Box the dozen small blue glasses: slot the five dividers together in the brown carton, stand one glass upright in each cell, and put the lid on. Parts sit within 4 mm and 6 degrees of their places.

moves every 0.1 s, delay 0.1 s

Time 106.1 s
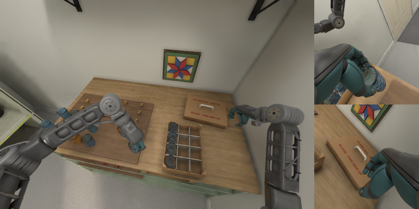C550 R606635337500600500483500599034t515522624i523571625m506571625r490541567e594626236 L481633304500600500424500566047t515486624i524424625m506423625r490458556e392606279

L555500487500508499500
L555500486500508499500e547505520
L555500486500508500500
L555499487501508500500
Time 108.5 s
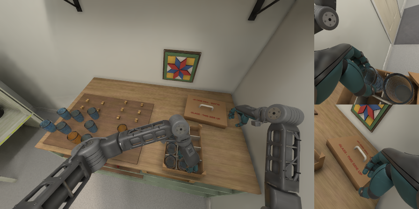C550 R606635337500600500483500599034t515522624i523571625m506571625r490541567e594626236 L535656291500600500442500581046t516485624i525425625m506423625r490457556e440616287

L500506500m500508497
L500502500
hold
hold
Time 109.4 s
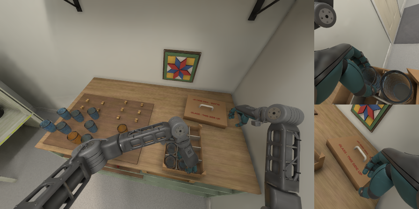C550 R606635337500600500483500599034t515522624i523571625m506571625r490541567e594626236 L535658291500600500442500581048t516487624i525424626m506422625r490457556e440617286

L500499500t500511500i500487500m500489500r500502506
L499491500t500506500i499491500r500503507
L494481501m500497500r500502506
L479475505r500501504
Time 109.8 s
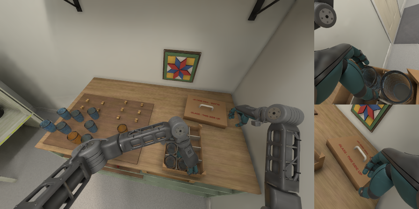C550 R606635337500600500483500599034t515522624i523571625m506571625r490541567e594626236 L535657291500600500442500581071t516497624i524411625m506411625r490459561e440616286

L462476510500499500500t499499500r500500503
L449481513500497500500
L444486513500495500500
L443491513499493501500e446494493
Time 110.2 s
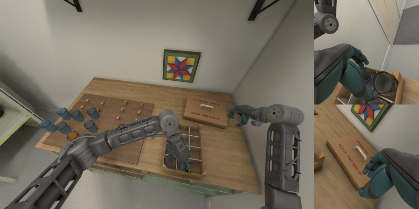C550 R605635337500600500483500599034t515522624i523571625m506571625r490541567e594626236 L519647295500600500439500580070t515496624i524410626m506411625r490460566e422614287

L443493513499493501500e446491490
L443495514499493501500
L443497514500493500500
L443498514500492500500
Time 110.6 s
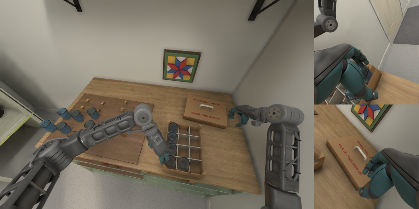C550 R606635337500600500483500599034t515522624i523571625m506571625r490541567e594626236 L499644300500600500433500574070t515496624i524410626m506411625r490460566e406611284

L442499514500492500500
L442499514500493501500
L443500514499493501500
L444500514499493500500
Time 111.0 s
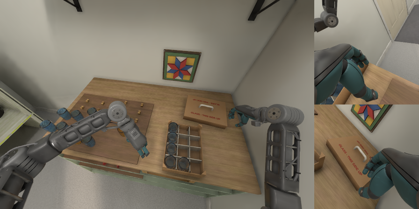C550 R605635337500600500483500599034t515522624i523571625m506571625r490541567e594626236 L473644306500600500425500566070t515496624i524410626m506411625r490460566e383605272

L443501514500493500500
L442501514500493500500
L442501514500493501500e472474477
L443500514500492501500
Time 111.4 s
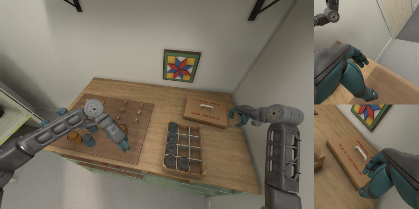C550 R605635337500600500483500599034t515522624i523571625m506571625r490541567e594626236 L452644311500600500419500559070t515496624i524410626m506411625r490460566e373599265

L443500514500492500500
L443501514500493500500
L443501514500493500500
L443500514500494500500
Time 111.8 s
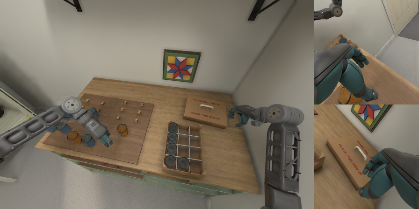C550 R605635337500600500483500599034t515522624i523571625m506571625r490541567e594626236 L429644316500600500413500550070t515496624i524410626m506411625r490460566e364589256

L444501514500495500500
L454504511500497501500
L467507508
L483506504
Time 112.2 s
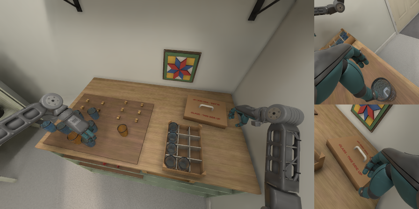C550 R605635337500600500483500599034t515522624i523571625m506571625r490541567e594626236 L407644321501600500410500543070t515496624i524410626m506411625r490460566e361584252

hold
hold
L500500500
hold
L500505500t500495500i500504500m500505500
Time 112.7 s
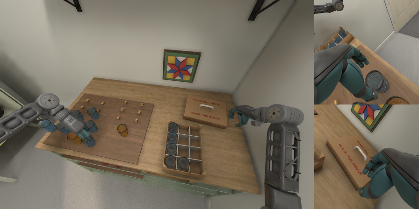C550 R606635337500600500483500599034t515522624i523571625m506571625r490541567e594626236 L403646322500600500410500543070t515496624i524410626m506411625r490460566e361584252

L501513500
L501520500t500495500i500504500m500505500
L501521500t500495500i500505500m500505500
L500517500t500495500m500505500
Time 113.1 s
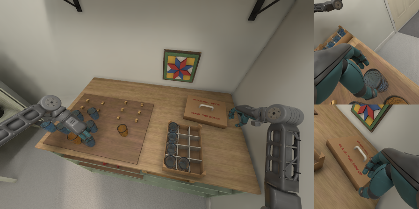C550 R606635337500600500483500599034t515522624i523571625m506571625r490541567e594626236 L403651322500600500410500543060t515491624i523415626m506416625r490460566e362587253

L500512500t500496500i500505500m500505500
L500507500t500496500i500505500m500505500
Lt500496500i500505500m500505500
Lt500501500i500505500m501500500
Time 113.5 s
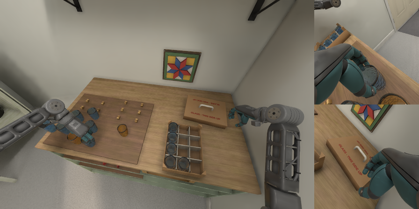C550 R606635337500600500483500599034t515522624i523571625m506571625r490541567e594626236 L403656322500600500410500543051t515487624i523420626m506421625r490460566e363588253

Lt500498500i500501500m500501500
Lt500491499i500503499m500503499r500500499
Lt501485498i499505499m500507498r500500497
Lt501485498i499506499m500507498
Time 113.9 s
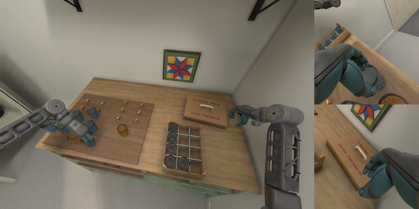C550 R606635337500600500483500599034t515522624i523571625m506571625r490541567e594626236 L403656322500600500410500543048t515485624i524422625m506423625r490460564e363588253

Lt501485498i499508499m500508498r500500497
L500495500r500500497
L501485500
L509473499500499500500r500500497
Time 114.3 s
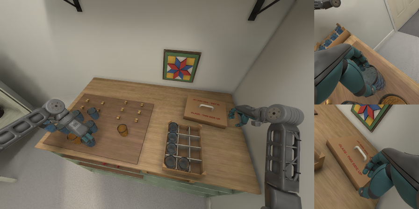C550 R606635337500600500483500599034t515522624i523571625m506571625r490541567e594626236 L403654322500600500410500543047t515485624i524423625m506423625r490460561e362587253

L522463498500498500500
L537463496500496500500r500499497
L548469495500493500500
L555477494500489499500
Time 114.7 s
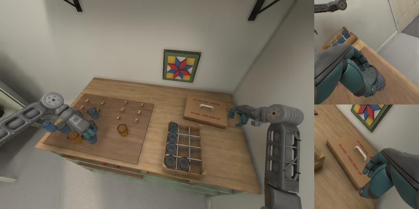C550 R606635337500600500483500599034t515522624i523571625m506571625r490541567e594626236 L413641321499600500408499540047t515485624i524423625m506423625r490459558e362584252

L558483494500486499500r500499499e503501506
L559488493500484499500
L560491493500484500500
L560494493500484499500r500499499
